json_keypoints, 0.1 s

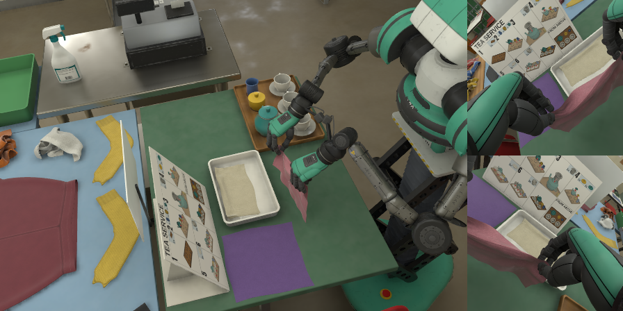R 452 -137 175, 5 9 -100, 99 11 6, 0, tips 16 44 122, 22 57 125, 4 56 124, -13 52 122, -28 55 109. L 439 33 201, 1 -6 -100, -100 8 -1, 0, tips 15 -33 124, 20 -48 125, 4 -47 125, -13 -47 122, -27 -49 110. Base. Camera 759 861 1282, -10 -67 -73, -97 22 -7
{"right": {"points": [446.6, -147.8, 294.5, 442.2, -138.6, 174.5, 462.0, -136.3, 175.6], "thumb": [15.8, 44.2, 121.7], "index": [21.6, 56.8, 124.8], "middle": [4.3, 55.7, 123.8], "ring": [-12.7, 51.9, 121.7], "little": [-27.6, 54.7, 109.2]}, "left": {"points": [437.7, 40.4, 321.0, 428.9, 33.7, 201.1, 448.8, 32.0, 201.4], "thumb": [15.3, -33.3, 123.9], "index": [20.3, -47.6, 124.6], "middle": [3.6, -47.0, 124.8], "ring": [-12.6, -47.3, 121.6], "little": [-27.3, -48.7, 109.7]}, "base": [0.0, 0.0, 0.000]}

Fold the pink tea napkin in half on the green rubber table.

{"right": {"points": [450.7, -162.0, 293.3, 443.9, -153.9, 173.3, 464.0, -151.4, 174.1], "thumb": [16.8, 52.8, 118.4], "index": [20.5, 49.1, 121.9], "middle": [4.7, 53.8, 123.3], "ring": [-12.7, 51.8, 121.7], "little": [-27.5, 55.1, 109.2]}, "left": {"points": [441.8, 24.3, 319.7, 433.1, 17.4, 199.8, 453.0, 16.1, 200.1], "thumb": [17.0, -50.7, 118.0], "index": [19.8, -37.1, 120.4], "middle": [4.5, -43.2, 122.1], "ring": [-12.6, -48.0, 121.6], "little": [-27.1, -49.6, 109.7]}}
